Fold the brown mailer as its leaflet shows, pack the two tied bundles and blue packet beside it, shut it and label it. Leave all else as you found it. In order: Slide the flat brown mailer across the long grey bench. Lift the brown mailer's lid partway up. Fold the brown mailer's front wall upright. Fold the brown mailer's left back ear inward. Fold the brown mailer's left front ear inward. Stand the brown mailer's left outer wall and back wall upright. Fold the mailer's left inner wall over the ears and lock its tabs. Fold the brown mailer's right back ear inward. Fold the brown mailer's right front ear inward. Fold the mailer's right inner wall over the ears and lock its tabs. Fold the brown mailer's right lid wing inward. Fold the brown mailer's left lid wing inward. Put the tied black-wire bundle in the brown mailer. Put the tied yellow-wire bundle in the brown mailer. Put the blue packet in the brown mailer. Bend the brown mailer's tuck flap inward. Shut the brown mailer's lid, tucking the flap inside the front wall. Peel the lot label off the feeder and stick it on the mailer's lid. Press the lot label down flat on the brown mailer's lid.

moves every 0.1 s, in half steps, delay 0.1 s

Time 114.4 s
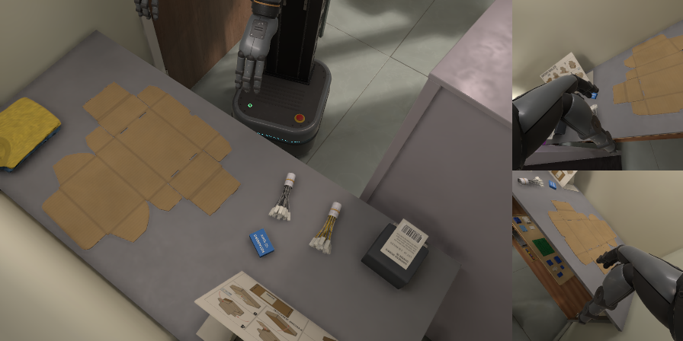C563 R426735511500600499472499404096t517487622i529606624m506607625r482607621e448685623 L496709428500600500529500596096t517513622i529394623m506393625r482393621e592644460

hold
R500504500 L500504500
R500514500e500514500 L500514500e500514500
R500528500e500530500 L500528500e500530500
R500542500e500540500 L500542500e500540500
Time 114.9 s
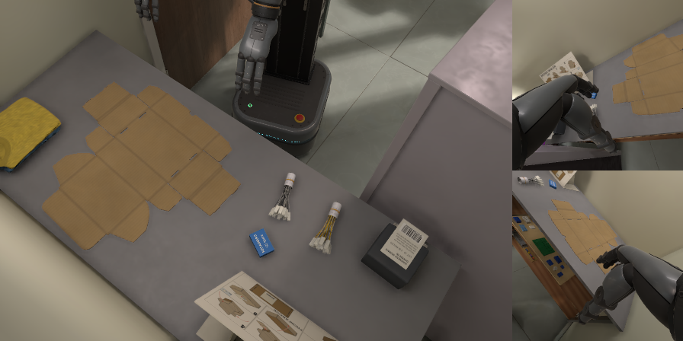C563 R426737511500600499472499404096t517487622i529606624m506607625r482607621e448686623 L496712428500600500529500596096t517513622i529394623m506393625r482393621e592645460

R500550500e502544499 L500550500e500546500
R500550500e502544499 L500550500e500546500
R500544500e502542499 L500544500e500544500
R500536500e500538500 L500536500e500538500
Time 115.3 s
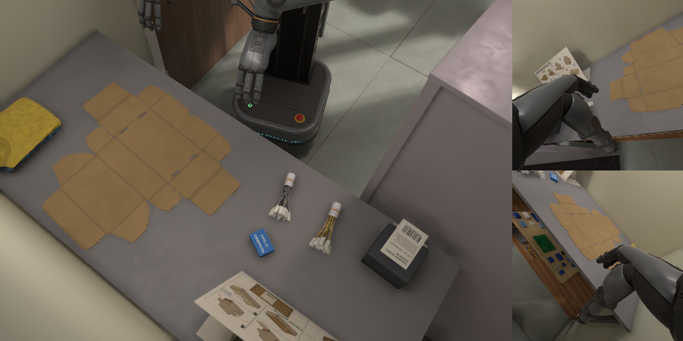C563 R426748511500600499471500404096t517487622i529606624m506607625r482607621e449697623 L496723428500600500529500596096t517513622i529394623m506393625r482393621e591657460

R500538500e500538500 L500538500e500538500
R500538500e500538500 L500540500e500538500
R500536500e500538500 L500536500e500536500
R500536500e498538501 L502534499e502536499
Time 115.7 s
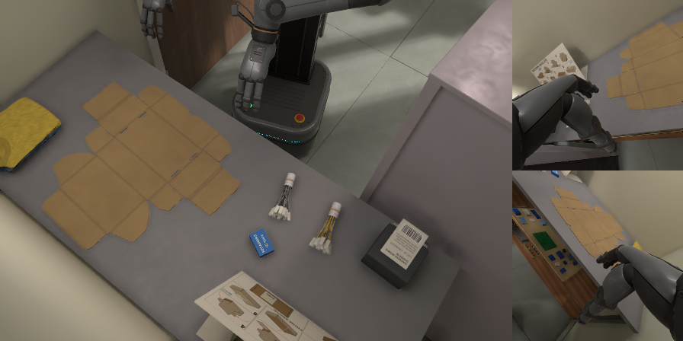C563 R426756511500600499472499404096t517487622i529606624m506607625r482607621e449703623 L496730428500600500529500596096t517513622i529394623m506393625r482393621e591663460

R501540502e500540500 L502538499e502540499
R501540502e500542500 L500542500e500542500
R500540500e500542500 L498540501e500542500
R500532500e498540501 L500532500e500538500
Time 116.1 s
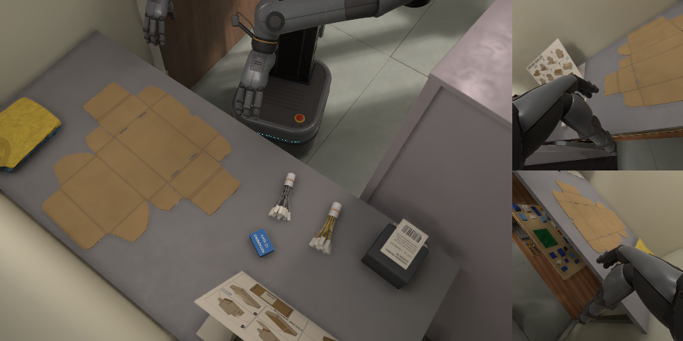C563 R426764511500600499472499404096t517487622i529606624m506607625r482607621e449712623 L496739428500600500529500596096t517513622i529394623m506393625r482393621e591671460

R500520500e496530501 L500520500e502526499
hold
L501500502
hold
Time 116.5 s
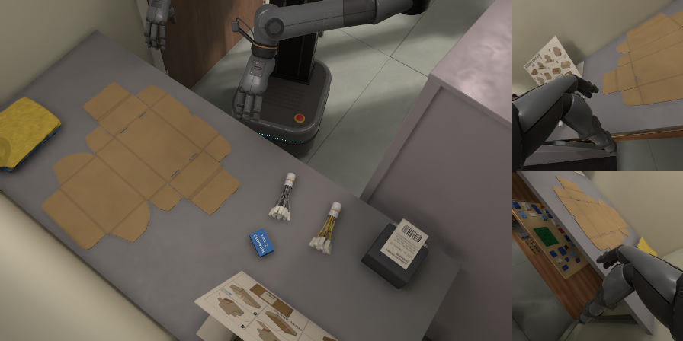C563 R426767511500600499472499404096t517487622i529606624m506607625r482607621e448718623 L496742428500600500529500596096t517513622i529394623m506393625r482393621e592677460

hold
hold
hold
Lm500513500r500505501
Lm500539491r502527499
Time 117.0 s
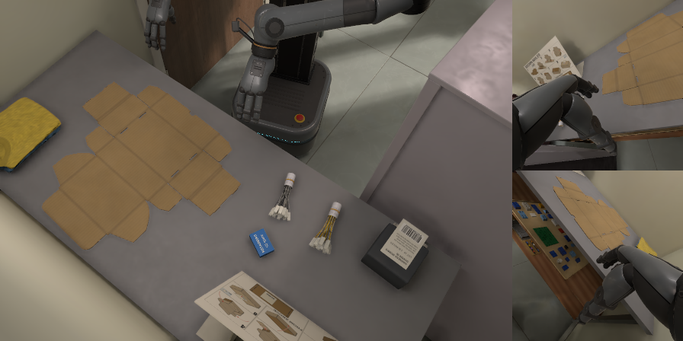C563 R426768511500600499472499404096t517487622i529606624m506607625r482607621e448718623 L496742428500600500529500596096t517513622i529394623m506393625r482393621e592677460

Li500501500m500556469r505559479
Lm500547455r504559453
Lm500524461r502536449
hold
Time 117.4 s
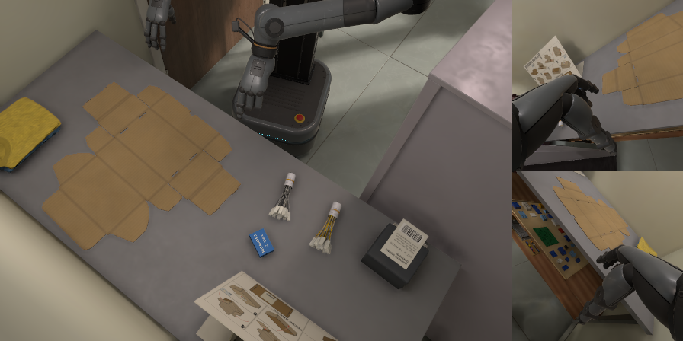C563 R426768511500600499472499404096t517487622i529606624m506607625r482607621e448718623 L496742428500600500529500596072t517513622i529395624m506453588r487457589e592677460

Lm500501492
Lr500500496
Lm500500499
Rm500487500r500495501
Rm500461491r502473499
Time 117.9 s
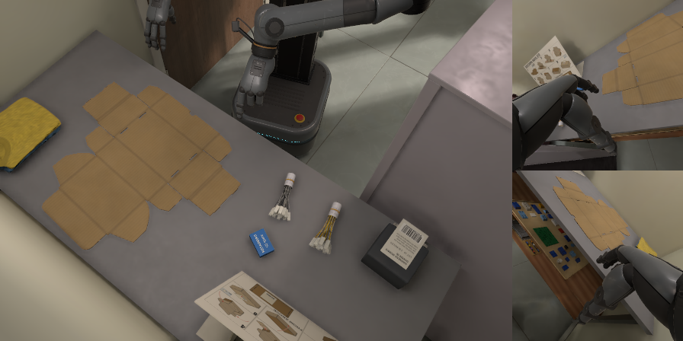C563 R426768511500600499472499404096t517487622i529606624m506607625r482607621e448718623 L496742428500600500529500596071t517513622i529395624m506456575r487460567e592677460

Ri500499500m500444469r505441478
Rm500453455r504441453
Rm500476461r502465448
hold
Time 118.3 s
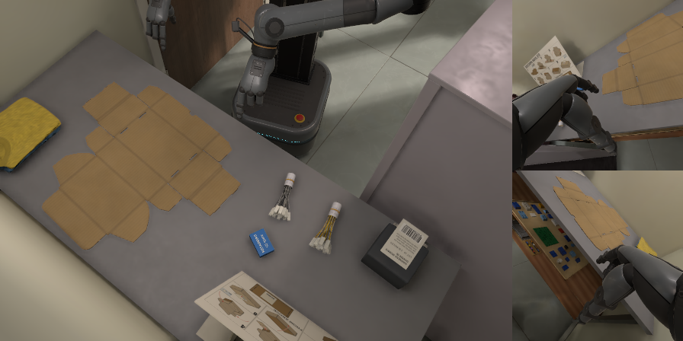C563 R426768511500600499472499404074t517487622i529605624m506551596r487549601e448718623 L496742428500600500529500596071t517513622i529395624m506456575r487460567e592677460

Rm500499492r500499491
Rr500500497
Rm500500499 L498500501
L494504507504498505500
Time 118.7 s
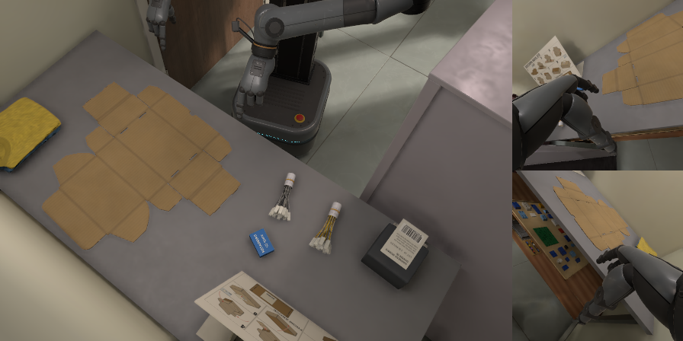C563 R426768511500600499472499404071t517487622i529605624m506544575r487540569e448718623 L496742428500600500529500596071t517513622i529395624m506456575r487460567e592677460

L483508517511496513500
L469514531521494522500
L454516543530490534500
L441514554539484543500e504538505
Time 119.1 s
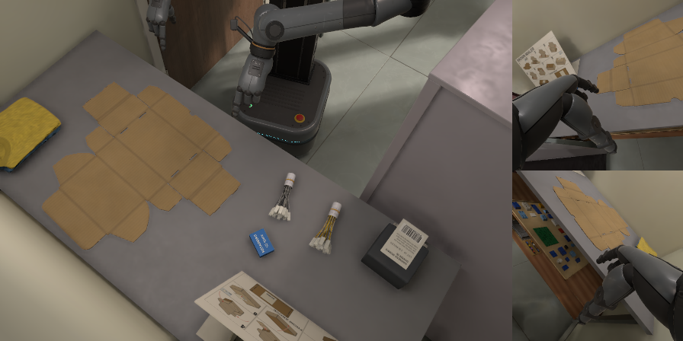C563 R426768511500600499472499404071t517487622i529605624m506544575r487540567e448718623 L491745433488599511526492596071t517513622i529395624m506456575r487460567e592682461

L430508564552476553500e503544507
L422494565563468562500e504556511
L419476558573460569500e509570518
L422454542584452576500e509576524
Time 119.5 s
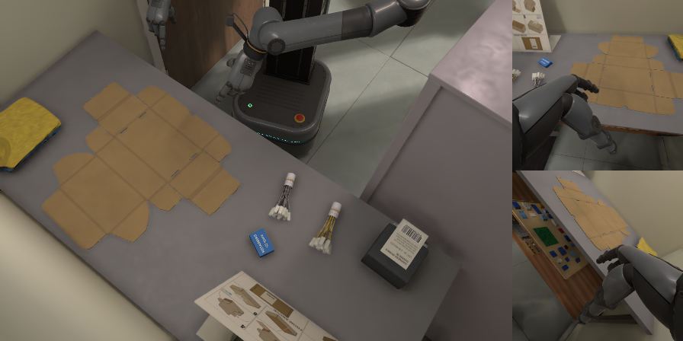C563 R426768511500600499472499404071t517487622i529605624m506544575r487540567e448718623 L474744447446574541516462591071t517513622i529395624m506456575r487460567e592693463

L431436515596442580500e511580530
L449426476608430584500e512586538
L479426431617422585500e514590548
L517442385625414588500e515592558
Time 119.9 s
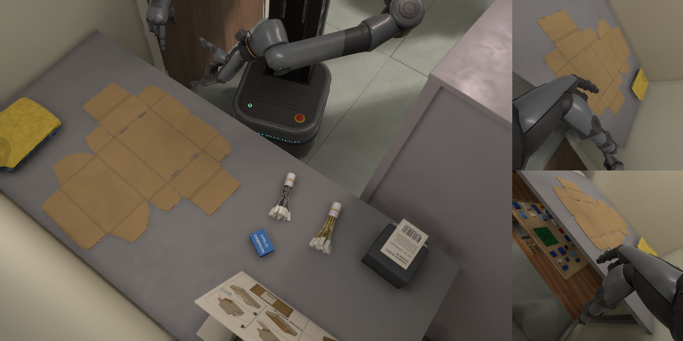C563 R426768511500600499472499404071t517487622i529605624m506544575r487540567e448718623 L460730449408509538516421559071t517513622i529395624m506456575r487460567e594706468

L559468348630408591500e512592566
L597486330628408593500e504584569
L622488333619410597500e492572565
L630490351606414595500e479560557
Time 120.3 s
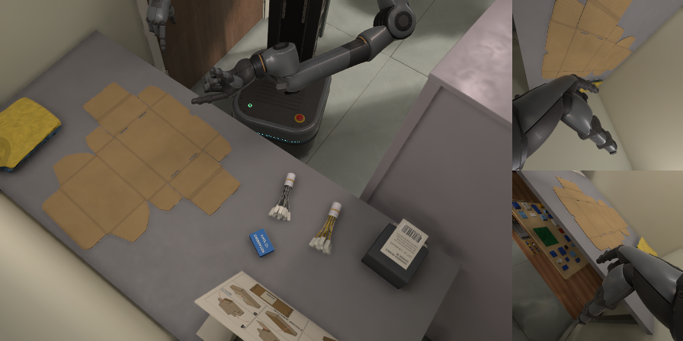C563 R426768511500600499472499404071t517487622i529605624m506544575r487540567e448718623 L471718417426451453556417498071t517513622i529395624m506456575r487460567e596724481

L630504373596420592500e462552548
L623528401591426586500e454544543
L615562432593434578500e453536541
L601592462595440571500e453530539
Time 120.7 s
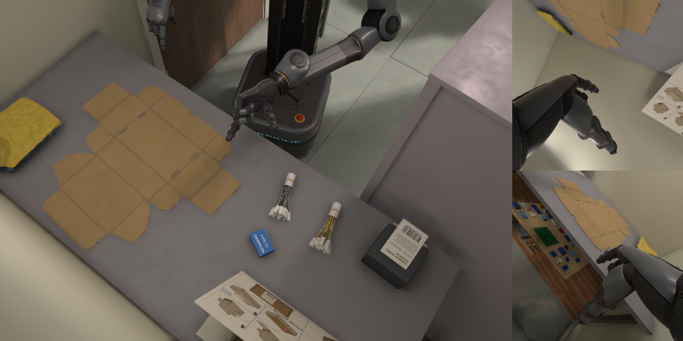C563 R426768511500600499472499404071t517487622i529605624m506544575r487540567e448718623 L500721387498484401597475502071t517513622i529395624m506456575r487460567e590734490

L586612490597444566500e453526534
L570612510597450560500e455516523
L559596521590452554500e463506509
L551568524581456545500
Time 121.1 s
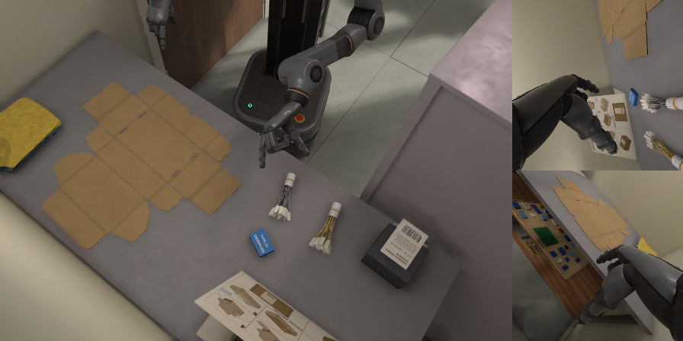C563 R426768511500600499472499404071t517487622i529605624m506544575r487540567e448718623 L520745384526557422592509538071t517513622i529395624m506456575r487460567e581739497

L546542521569460536500
L539522518560466529500
L530510519553470523500e486480473
L523500517545474517500e490480474
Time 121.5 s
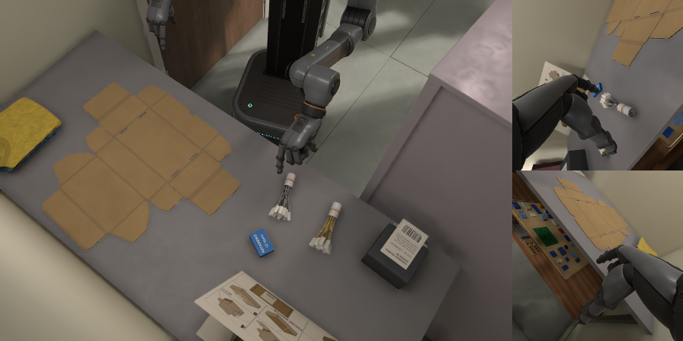C563 R426768511500600499472499404071t517487622i529605624m506544575r487540567e448718623 L531758391519595476572503569071t517513622i529395624m506456575r487460567e575737494

L519496516537478514500e492484478
L513494517530484512500
L509494514523490511500
L505496509515494507500
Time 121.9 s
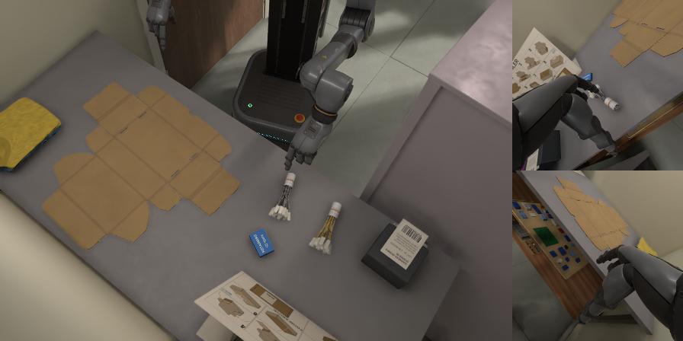C563 R426768511500600499472499404071t517487622i529605624m506544575r487540567e448718623 L534757395510599504561491578071t517513622i529395624m506456575r487460567e573734490

L501496504508496504500
L501498502
hold
hold
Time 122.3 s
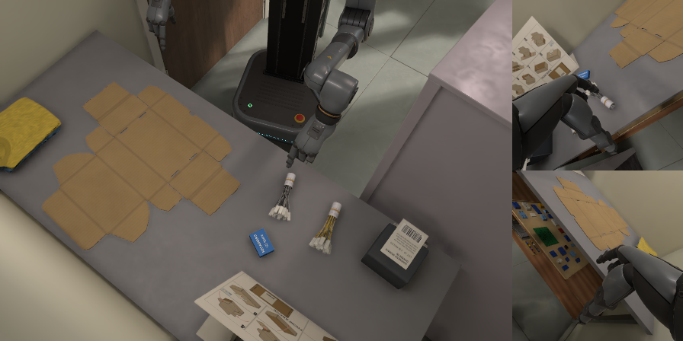C563 R426768511500600499472499404071t517487622i529605624m506544575r487540567e448718623 L534757396507599510560488579071t517513622i529395624m506456575r487460567e573733489

hold
R499500498
R493502494500502500500
R484504485499504503500e500520483
R474506476499506503500e504534471
R468508465499508503500e502544459
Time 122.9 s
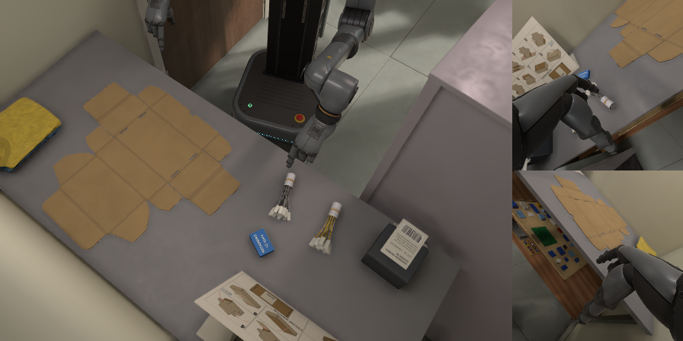C563 R424768510500600499470499405071t517487622i529605624m506544575r487540567e448720622 L534757396507599509560488579071t517513622i529395624m506456575r487460567e573733489

R462510454499508503500e501552446
R460510444499508503500e502558431
R463508435500510500500e502558418
R468508425501510497500e503558405
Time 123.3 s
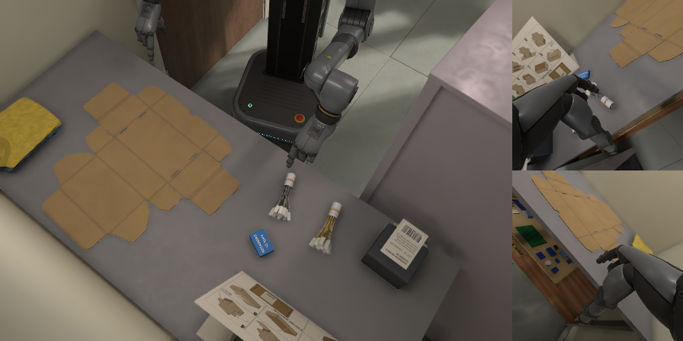C563 R417770500498600498465498406071t517487622i529605624m506544575r487540567e448731610 L534757396507599509560488579071t517513622i529395624m506456575r487460567e573733489

R476506413500508496500e505556394
R488500404499506492500e508548384 L500500500502500499500
R502494397501504491500e512538376 L500500500
R515488392501500491500e515526373
